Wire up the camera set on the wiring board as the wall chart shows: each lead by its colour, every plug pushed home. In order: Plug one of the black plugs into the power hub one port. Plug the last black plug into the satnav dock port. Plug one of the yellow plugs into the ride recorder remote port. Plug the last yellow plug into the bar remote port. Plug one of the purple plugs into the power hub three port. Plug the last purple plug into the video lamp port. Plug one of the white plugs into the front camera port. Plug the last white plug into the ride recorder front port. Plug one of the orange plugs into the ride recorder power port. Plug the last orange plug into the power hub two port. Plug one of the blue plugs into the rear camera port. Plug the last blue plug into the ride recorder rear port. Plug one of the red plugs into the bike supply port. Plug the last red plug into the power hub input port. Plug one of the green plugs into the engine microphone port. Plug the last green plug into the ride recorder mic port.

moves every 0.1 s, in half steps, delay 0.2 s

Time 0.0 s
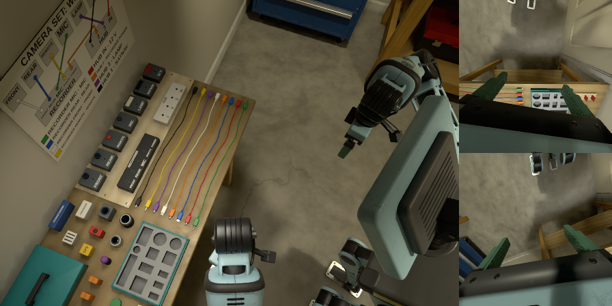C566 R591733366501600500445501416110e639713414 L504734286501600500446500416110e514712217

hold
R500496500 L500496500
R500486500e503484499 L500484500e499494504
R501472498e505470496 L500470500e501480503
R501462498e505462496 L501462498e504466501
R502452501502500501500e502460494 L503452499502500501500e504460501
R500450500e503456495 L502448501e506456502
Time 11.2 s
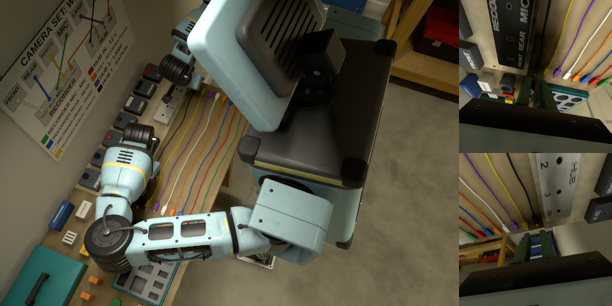C566 R473764433518589542407501537019e508690467 L435764335485590458594500466018e443691284

hold
hold
hold
R502508504507500497500 L499508497493500503500
R502516508513500495500 L498516492487498505500e497500525
R504526512523498492500e472510466 L496528488478496507500e495498545
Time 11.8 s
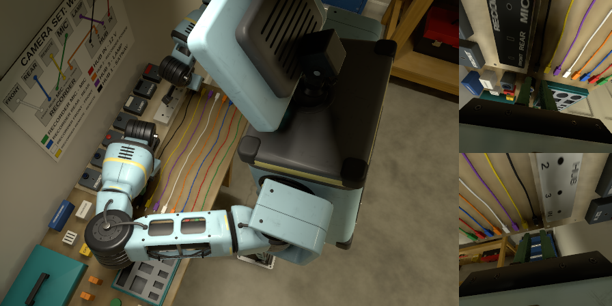C566 R473764433518588544407501537019e508690466 L435765334484588455594500466018e443691286

R505532513530498489500e463504452 L496534485470496508500e498502562
R505536513530498489500e462504447 L496536485469498510500e501514562
R504534512526498491500e470512452 L495534487474498509500
R503530507516500494500 L498532492484498506500
R501526503507500497500 L499528497
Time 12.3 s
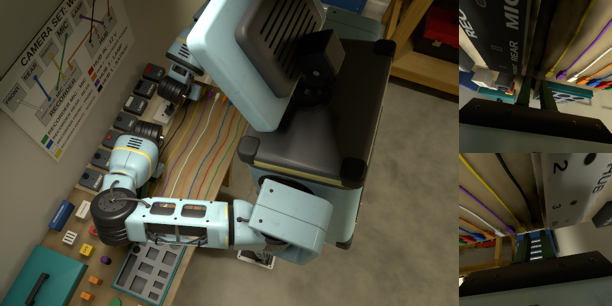C566 R475773437525573563407501536019e499693455 L434773331479573435595499469018e443694300

R502520501 L500522500497500501500
R500514500 L500516500
R500508500
hold
hold
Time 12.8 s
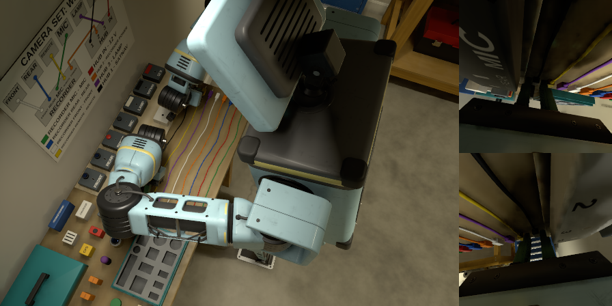C566 R475777437526571566407501536019e498696453 L434778330479570432595499470018e444698302

R500500500500500500481 L500500500500500500482
hold
hold
hold
hold
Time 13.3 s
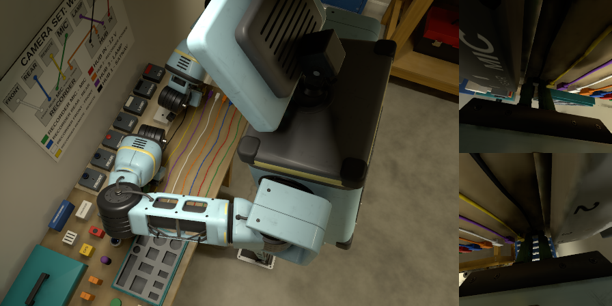C566 R475778437526571566407501536012e498696452 L434778330479570432595499470012e444698303

hold
R499492497 L502494501502500501500
R498484496499500502500 L501484503503500499500
R496468495492502504500 L502466508509500497500
R495454494485502507500 L504452515515500496500
R486436493480502511500 L506436526522500493500
R480426491474504513500 L508426537527500489500
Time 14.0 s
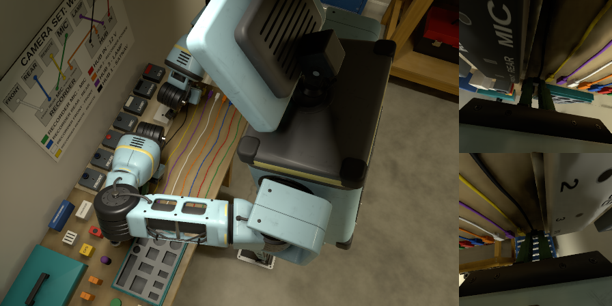C566 R474771436524575561407500536012e500692456 L435772332480575437595500469012e443693299

R473418493468506514500 L510416548532500488500
R469416496467506516500 L510414556534500487500
R465414495466506518500 L511412561534502487500
R463414494466504518500 L512414564535502488500
R462416495467504519500 L510416566535500488500
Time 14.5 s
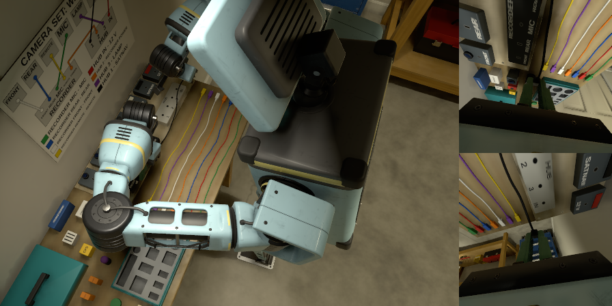C566 R466749434514592536409497541012e510679468 L437749346489592462595499469012e443682291

R462424495469506517500 L511424568535500488500e504470498
R455436498467506516500 L512436577535500488500
R448448501466504518500 L514448585535500488500
R444464503466504518500 L515462594535502488500
R439474504467504519500 L514474600535502488500
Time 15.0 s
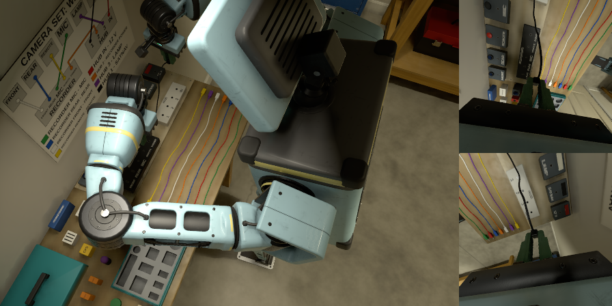C566 R454730433499600506412496546012e517675474 L441730366500600495595498468012e444676292

R436484504467506519500 L516486603536500486500
R439496504466506518500 L514496602538500487500
R444514503466504518500e506532509 L513514594537500489500
R453534501467504519500 L511534583537500489500
R464560499467506519500 L509560565537500489500
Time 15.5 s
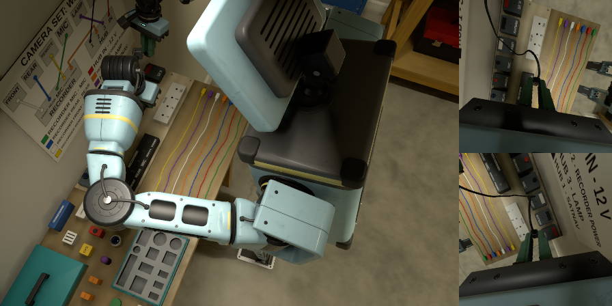C566 R438727434482595475414497552012e519681476 L445727393511595527594498467012e443683302

R474580499467506519500 L505582545535500488500
R484592499467504519500 L503596527535502488500e504588469
R491596499469504517500 L503600514534500490500
R498592499474504513500 L502596504528500491500
R501582498480504511500 L500586500523500492500
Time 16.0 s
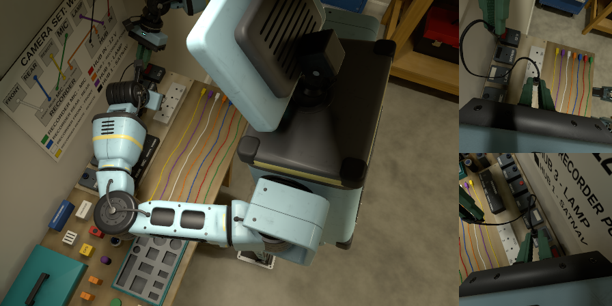C566 R431748434465579449417500556012e525700480 L447749405521580556594499466012e444704297

R502562501487502508500 L498564499515500496500
R500544500492500504500 L500546500508500498500
R500526500 L498526499
R501514498 L501514498
hold
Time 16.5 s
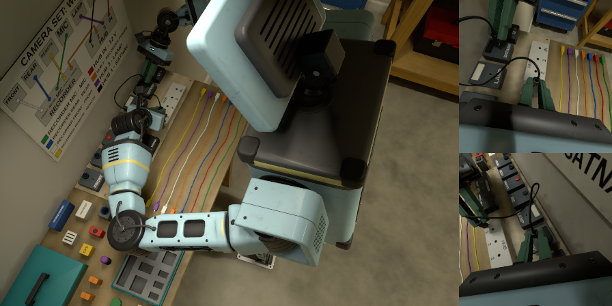C566 R431763434460570441418501558012e528712479 L447764405524571566594500466012e448717293

hold
L500502500
hold
hold
R500504500 L500504500
R502510501 L499508502
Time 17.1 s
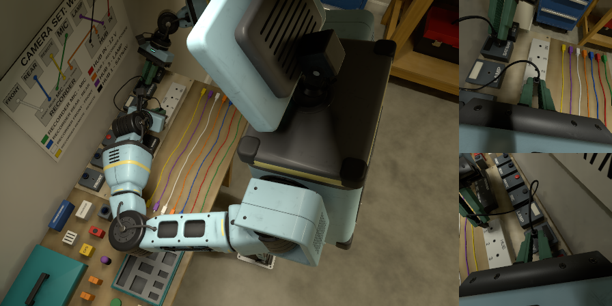C566 R431764434460571442418501558012e528712479 L447765405524571566594500466012e448718293

R502514501 L499512502
R499514502 L499512502
R500516500 L500514500
R502520501498500499500 L500520500
R500524500 L500524500500500500500
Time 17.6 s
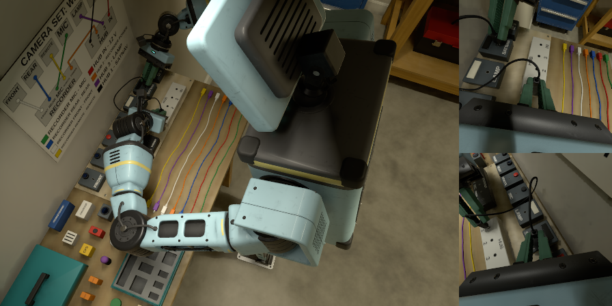C566 R431766434459570442418501558012e528714478 L447767405525571566594499465012e449719294

R501526498 L500526500
R501524498
L500518500
hold
hold
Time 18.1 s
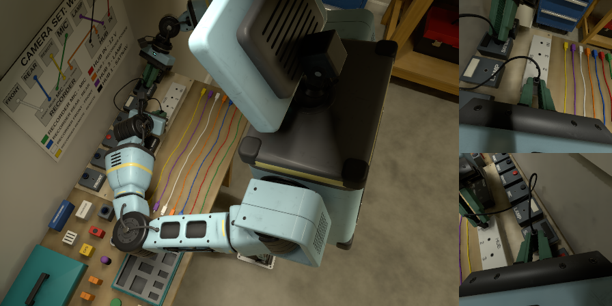C566 R431768434459569441419501558012e528715478 L447769405525570567594500466012e449721294

R500510500 L500510500
R500504500502500497514 L500504500497500501514
R500502500502500497509 L500504500497500501509
hold
hold
hold
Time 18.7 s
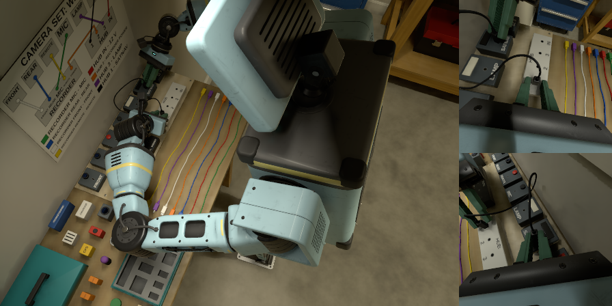C566 R431768434459570441419502558012e528715478 L447770405524571566594500466021e449721294

hold
L498498499
R504494505 L497494493
R509486511501500498500 L496486488497500501500
R515472517507498497500 L495474479493500503500
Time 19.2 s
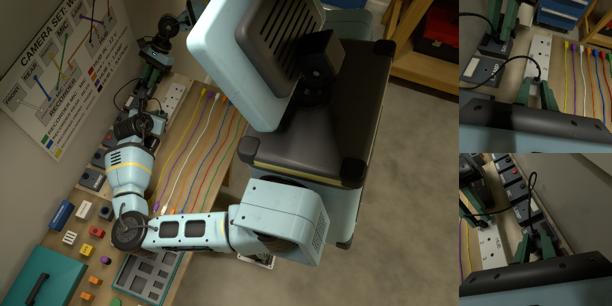C566 R432768434460570441418502558021e528714478 L446769405524571566594500466021e449720293

R521458519512496494500e509456518 L491460472489500505500
R523440516518496491500 L493442468481500506500
R525428510524494487496 L494430467474500509496
R529428503527494485500 L498428464469500510500
R533434498531494483500 L500432461466500510500
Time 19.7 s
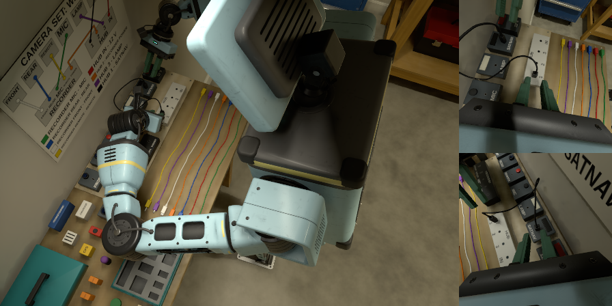C566 R437754438467580450417499555021e530702483 L445756397520580556594500466017e445708290

R536452493533492484500 L500446451465500512500e490424508
R540472491531492483500 L499466438465500512500
R543490491531492483500 L496484424465500512500
R545500492531492483500 L498500416466502510500
R547506491531492483500 L497508410468500512500
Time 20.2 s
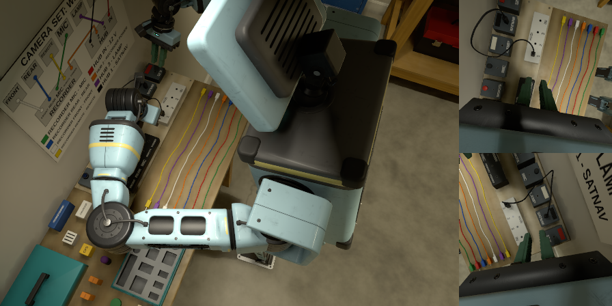C566 R448743437482595475413497549017e527689482 L444743382510596528594500466017e443690290

R547508491533492484500 L498508408468500512500
R547510491533494484500 L498510408465500512500
R547514491531494483500 L498514411465500512500
R551522494531492483500e475484480 L497524417466500510500
R552534492531492483500 L498534423466500510500
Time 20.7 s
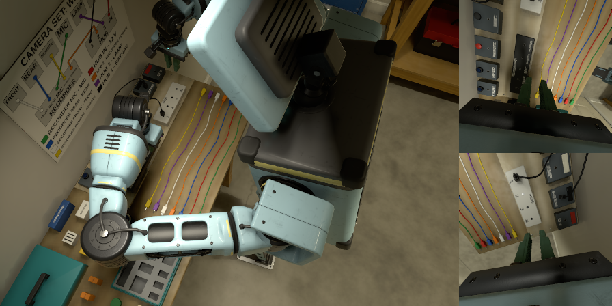C566 R461746435498600504409497542017e522684479 L443745358499600497594500466017e444685282

R555546492533492484500 L499548428466500510500e499500502
R557556491530494484500 L498558436468500512500
R553556490527494485500 L498558443470500511500
R546548490526494487500 L499550453473500511500
R535538492520496489500 L500538466480500508500
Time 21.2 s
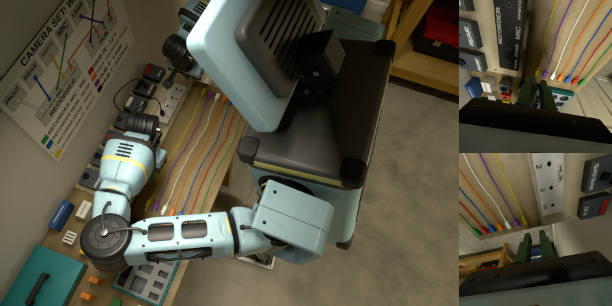C566 R475758433512594533406499535017e514686473 L443758339489594467594499466017e443686282

R522524496512498494500 L500526478488500504500
R513512499 L500512490493500503500
L499504497497500501500
hold
hold
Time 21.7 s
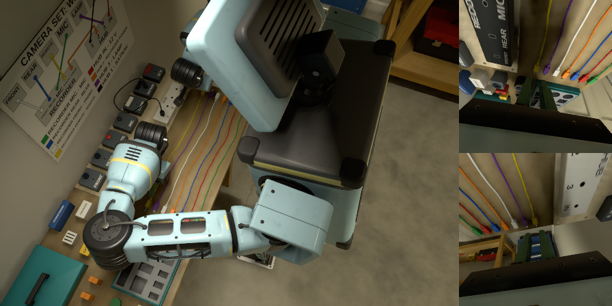C566 R481764432516589543405501533017e511689469 L442764333485589457594500466017e443689284

R501506503507500497500 L499508497493500503500
R501516506515500496500 L497516493487500505500
R502528511523500492500 L496528488477500508500
R504534515530502489500 L496534485469500510500e498510559
R505538513531502490500e465522452 L495538487469502510500e501504569
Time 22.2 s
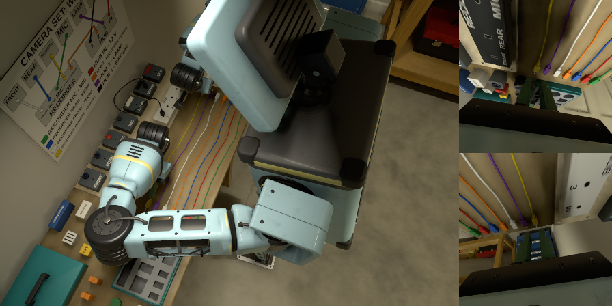C566 R481767433519584551405501533017e507691466 L442768332482584448594500466017e443691289

R502536511526500494500e467512453 L494534488474502509500e503510556
R503532507517500497500e476506464 L498532492484500506500
R502528504507500497500e486506478 L501530496493500503500
R499518502 L498520499
R500514500 L500514500
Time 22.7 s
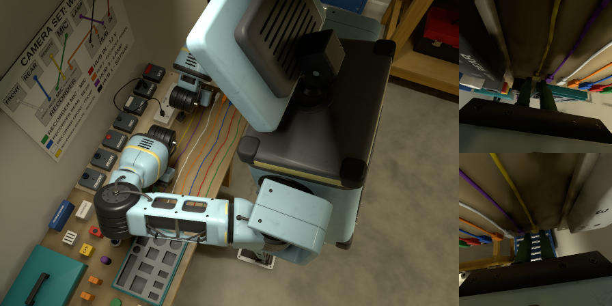C566 R482776436524571566406501534017e500694455 L441777329476571433594499466017e443695302

R500508500
hold
L500500500
R500500500500500500483 L500500500500500500483
hold
hold
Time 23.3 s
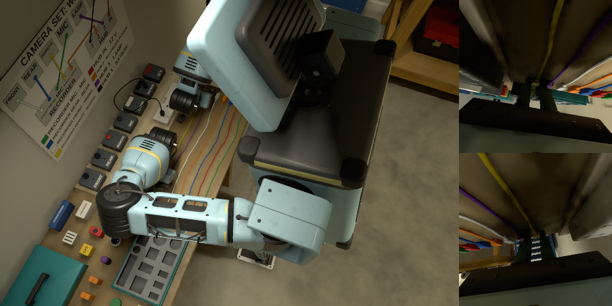C566 R482778436524571566406501534017e500695455 L441779329476571433594499466017e444696302

hold
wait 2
R499494497 L500494500
R498484496497500501500 L501484503503500499500
R496468492492502504500 L503468507508498498500
R492456487487504508500 L502456511515498496500
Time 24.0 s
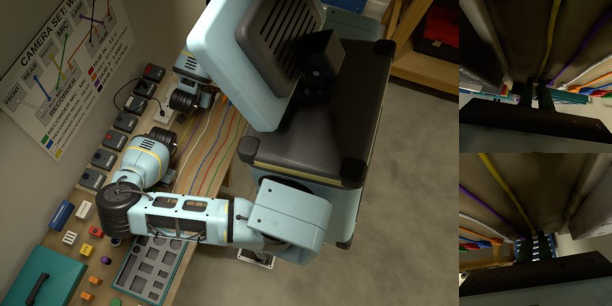C566 R482776435524571566406501533012e500694455 L441777329476571434594499466012e443695302

R482440480480504511500 L500440517522498496500
R472430473475504512500 L500430522528496495500
R461422465471504514500 L499422526532494493500
R453420460467506516500 L497420529534494490500
R449420457467506516500 L496418534536496491500
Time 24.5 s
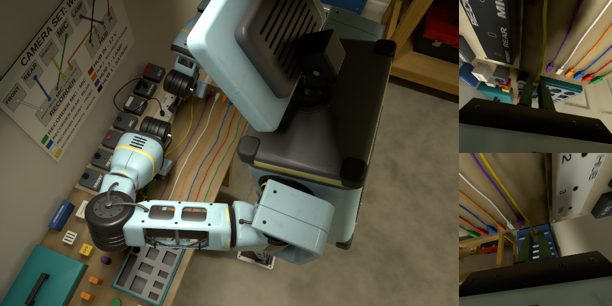C566 R476760429518585549407498537012e504683462 L441760334482585451595502469012e443684290

R448420456467506516500 L496418534535496492500
R446420455467506516500 L496420534535496492500e511464456
R443422456467504516500e508470503 L495422535536494491500e512470458
R438432452466504518500 L495432538537494492500e511484464
R433444449466506518500 L493444539536496493500e509492470
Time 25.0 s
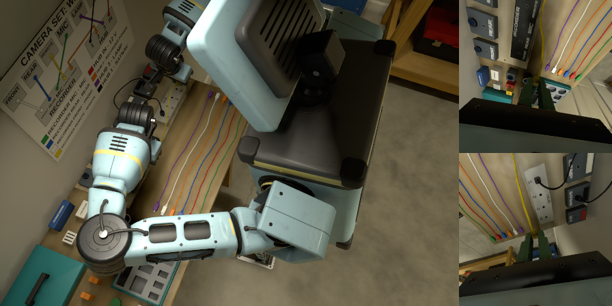C566 R461738417505598520410496543012e507675464 L440738344491598481597504475012e445674277

R427462444467506516500 L490460542535496492500
R419472441469504517500 L489470544536496491500
R416480439467504519500 L488480545537494492500
R416484439467506519500 L488484545537494492500
R416492439466506518500 L488492545537496492500
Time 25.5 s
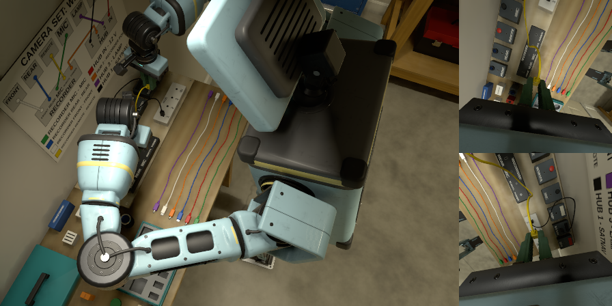C566 R440727402490599489413496549012e503676459 L438727356498599515598505481012e447676271

R417500440466506518500 L489500544537496492500
R424518445467504519500 L490516542537494492500
R431536449467504519500 L491534540537494492500
R444560458467506519500 L494558533535496492500
R460578470469506517500 L496576524535496492500e512562472
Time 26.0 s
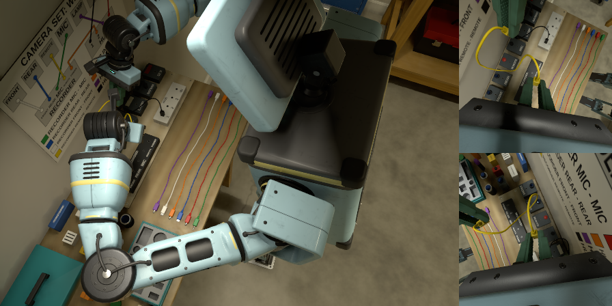C566 R419729387473588461416499554012e497687451 L435730367504588548599502487012e447686266

R477592481473504515500 L499590516532496493500e515564471
R488596489476504513500 L499594509527496497500e516564477
R496594495483504510500 L499592502519498496500e515558486
R500580500488502506500 L500580500511498498500
R502560501 L500560500506498499500
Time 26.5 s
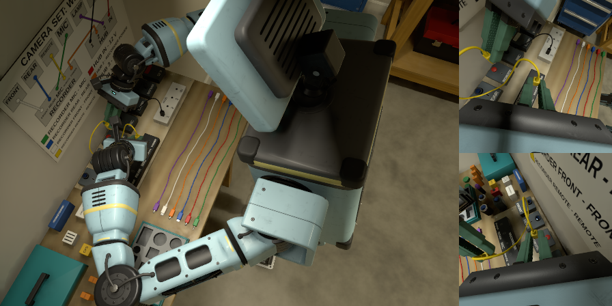C566 R412752382461572443419501558012e500708451 L434753371507572569600500490012e451702260

R502544501 L502544501
R500524500 L500524500
R501514498 L500512500
hold
hold
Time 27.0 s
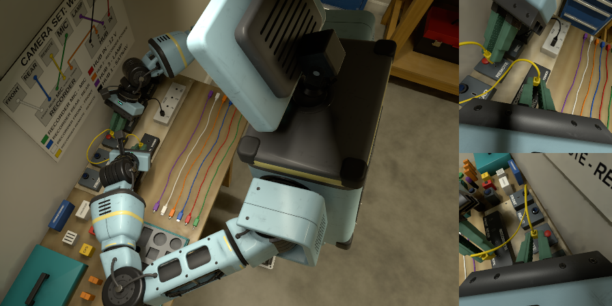C566 R412762382460570441419502558012e501715450 L434763371506571571600500491012e452708260

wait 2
R499504502 L500504500
R499508502 L500508500
R500512500 L500510500
R498512499 L498512499
R498512499 L498514499
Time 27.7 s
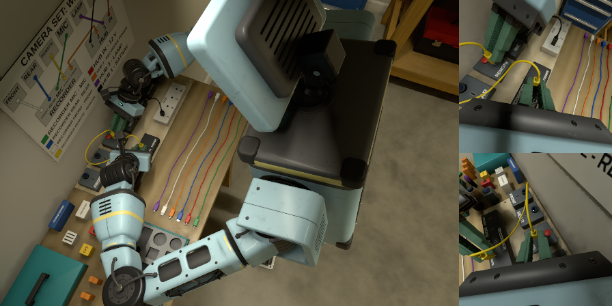C566 R412764382460570441419502558012e501715449 L434765371507571570600500491012e452709260

R500514500 L500514500
R501520498 L500518500
R501524498 L500522500
R501524498 L500522500
R501524498 L500522500
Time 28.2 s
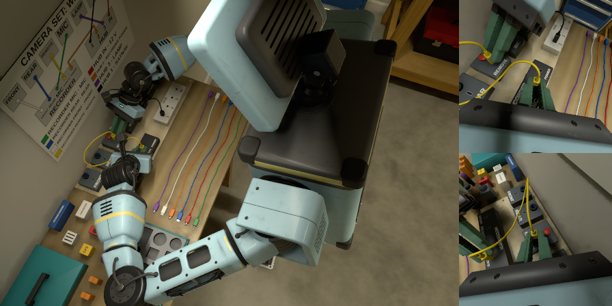C566 R412767382459570441419502558012e502717448 L434768371506570571600500491012e453710261

R501520498 L500520500
hold
hold
R500510500 L500508500
R500504500502500497514 L500504500496500499514
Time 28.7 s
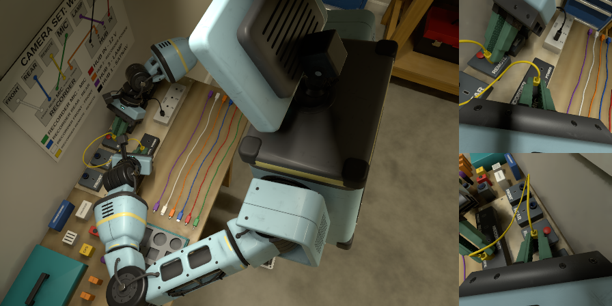C566 R412768382459569441419501558012e502718448 L434769371506570571600500491012e453711261

R500502500504500498509 L500504500496500499509
L499498502
hold
R502498501
R504494505 L500494493
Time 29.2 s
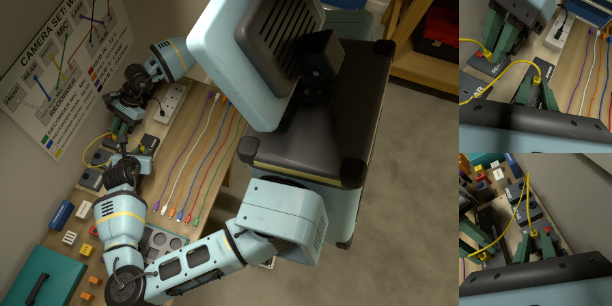C566 R412768382459571442419501558021e501718448 L434770371506571570600500491021e452711261

R509486511 L499488487
R513470519505498496500 L498476479494502501500
R519454525510496492500 L499464473489502502500
R522434525516496491500 L503448471482504505500
R527428524522496489496e491424520 L506438470477504506496
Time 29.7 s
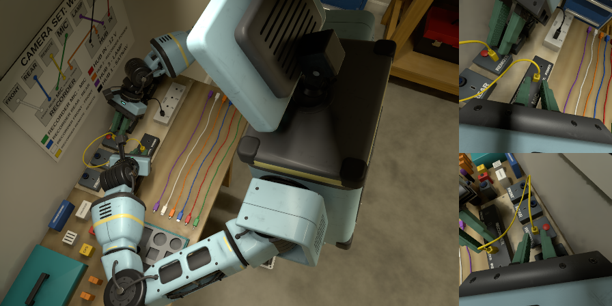C566 R415762386462574444418501557021e502713453 L434764367506574567600500490021e453707258

R531426522527496485500 L507428476472504505500
R539434525529494483500 L509430477469506506500e484436516
R552452531529494483500 L510442478467506506500
R563474539527494485500 L510458478467506506500
R572492543527494485500 L512476476467506506500
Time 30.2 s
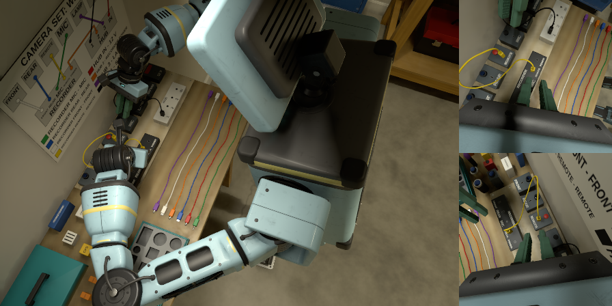C566 R425744393474589463415498553017e501693458 L436746360504589546599503486017e450692259

R579502548529494483500 L513492475468506507500
R583506548529494483500 L511502474468506507500
R583506548529494483500 L511506474467504506500
R582508550529494483500 L511508474468504504500
R582508550529494483500 L511508474469506506500
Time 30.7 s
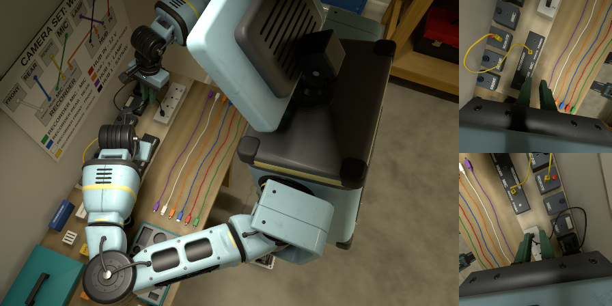C566 R446743405489599487412497548017e507685466 L439744353500599517598504479017e447685267

R583508548529494483500 L513512470468506507500
R582510547529494483500e519478515 L514516469468506507500
R577518546529496483500e514484512 L517528465468506507500
R574530544529496483500e509494508 L519538462468504507500
R569548541529494483500 L520550458468504504500
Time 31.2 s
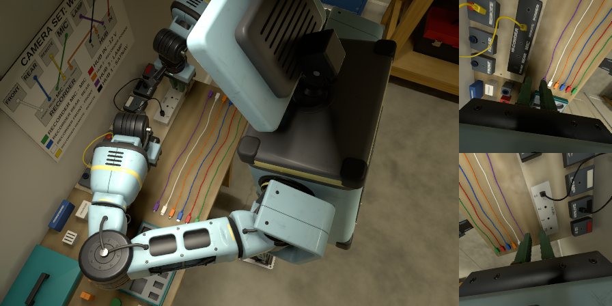C566 R468746418503599513410497543017e513680471 L443748345494599488596503473017e445681275

R563554536529494483500 L519552455469506506500
R554560530526494484500 L520552458471506507500
R545554526524496487500 L516546463474504506500e495512528
R534540521516498491500 L514534473481502504500
R522528513511498495500 L508522481489502502500
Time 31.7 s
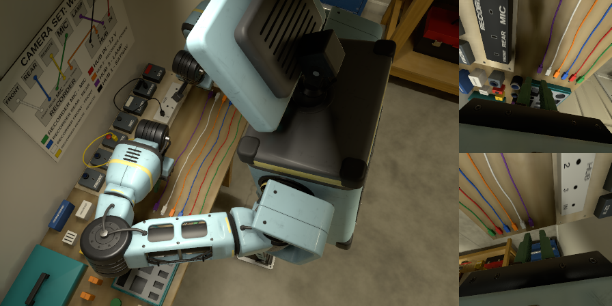C566 R484760428515591537407500538017e511684470 L448761333487592462595500468017e443686282

R511514505505498496500 L504512491494502501500
R503504499
hold
hold
R501508503507500497500 L499506497494500501500
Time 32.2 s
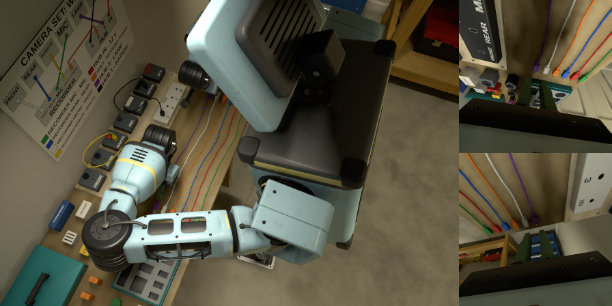C566 R487763429518589542407501536017e511686470 L449764331486589457594499467017e443687284

R503516507515500496500 L499516494487498505500
R504528512525500493500 L495528489477498508500
R503534514530498489500 L495534487469500510500
R504538512530498489500 L495536487469500510500
R502536511526500491500 L495534489474500509500
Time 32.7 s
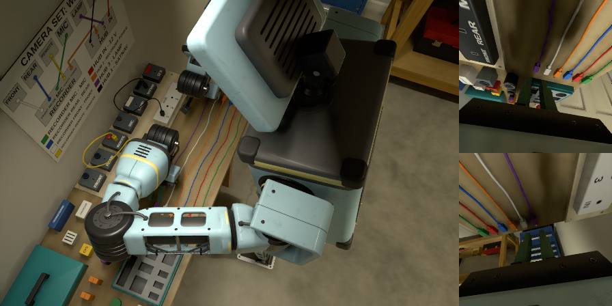C566 R488769432522580556407501536017e505690463 L448770328482580443595499468017e443691292

R503532507516500494500 L496532492484500506500
R502528504507500497500 L498528496493500503500
R502520501 L500520500
R500514500 L502514501
L500508500
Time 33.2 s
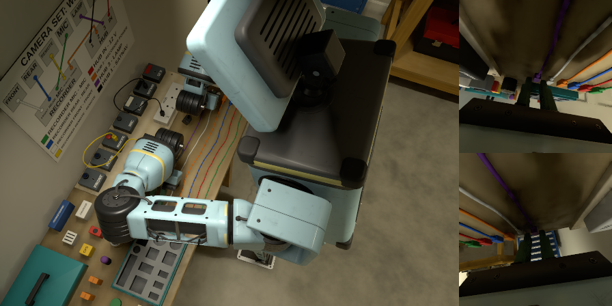C566 R489777434526571566407501536017e501697456 L447777327478571433595499468017e443697300

R500502500
hold
R500500500500500500483 L500500500500500500483
hold
hold
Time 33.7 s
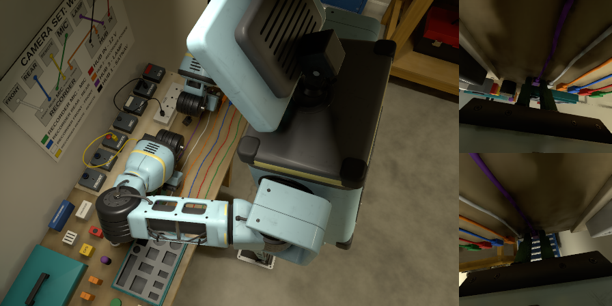C566 R488778433526571566407501536013e501697456 L447779327478571433595499468015e444698300

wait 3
R499492497 L502492501
R499484497497500501500 L502482504503500499500
R496468495492500504500 L500468510508500498500
R496454492485500507500 L499454516515498496500
R490438490477500508500 L496438527523496494500e497440473
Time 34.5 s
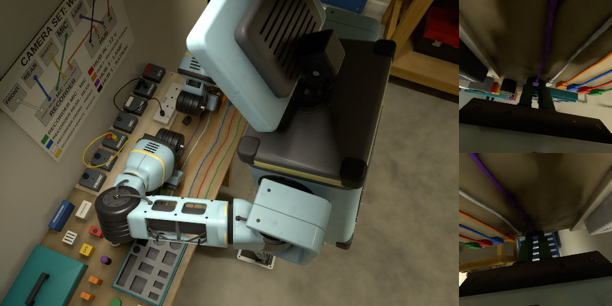C566 R488775433526572565407501536012e501695458 L448776327478572434595500468012e443695299

R485430490472500509500 L494428540529496493500e499424477
R480422491468500512500e542442549 L488420555533496494500e503432475
R478420490465500512500 L485420563536496493500e505452472
R474418489463500511500 L484418569537496492500e505460475
R474420489463500511500 L484420569537496492500
